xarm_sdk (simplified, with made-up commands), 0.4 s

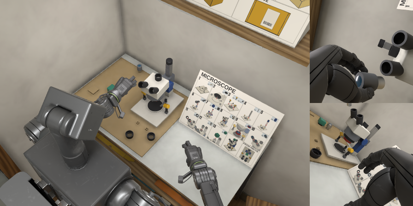R 442 -129 155, 27 32 -91, 58 70 42, 64, tips 12 1 105, 20 77 105, 6 78 106, -8 34 56, -18 33 50. L 518 255 263, 70 40 -60, -71 24 -66, 24, tips 13 -21 104, 20 -58 105, 5 -57 105, -9 -35 47, -18 -35 43. Base. Camera -112 -426 1278, 47 40 -78, 64 -76 0
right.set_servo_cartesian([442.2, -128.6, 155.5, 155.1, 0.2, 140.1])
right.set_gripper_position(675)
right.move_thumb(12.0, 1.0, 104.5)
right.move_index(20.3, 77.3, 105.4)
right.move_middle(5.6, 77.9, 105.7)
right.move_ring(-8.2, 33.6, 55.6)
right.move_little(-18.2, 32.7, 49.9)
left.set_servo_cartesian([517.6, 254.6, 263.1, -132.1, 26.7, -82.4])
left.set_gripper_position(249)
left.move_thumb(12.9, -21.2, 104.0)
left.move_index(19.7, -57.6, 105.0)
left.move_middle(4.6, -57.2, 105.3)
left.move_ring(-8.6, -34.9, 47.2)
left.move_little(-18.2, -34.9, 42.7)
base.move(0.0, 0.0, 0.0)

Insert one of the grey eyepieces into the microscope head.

right.set_servo_cartesian([442.1, -128.7, 155.5, 155.1, 0.1, 140.1])
right.set_gripper_position(674)
right.move_thumb(12.1, 1.8, 104.5)
right.move_index(20.2, 77.8, 105.3)
right.move_middle(5.6, 78.0, 105.7)
right.move_ring(-8.2, 33.6, 55.7)
right.move_little(-17.9, 32.8, 49.2)
left.set_servo_cartesian([527.7, 229.2, 269.3, -129.6, 27.0, -85.8])
left.set_gripper_position(96)
left.move_thumb(11.9, -35.2, 101.0)
left.move_index(18.9, -51.0, 103.5)
left.move_middle(5.3, -49.8, 101.9)
left.move_ring(-8.8, -35.1, 47.1)
left.move_little(-17.9, -34.9, 42.5)
base.move(0.0, -0.1, 0.0)
